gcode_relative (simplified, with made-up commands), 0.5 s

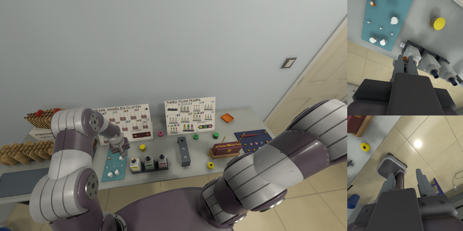R 113 -493 302, 0 -1 -100, -64 -76 0, 53. L 448 184 188, 0 1 -100, 17 -99 0, 11. Base. Camera 19 -21 914, 67 -16 -72, -24 -97 0

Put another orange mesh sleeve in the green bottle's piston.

T1 G91 G1 X-0.1 Y-0.4 Z-0.2
T2 G91 G1 X-31.0 Y-102.9 Z7.1 A0.0 B0.0 C0.0 S8.5
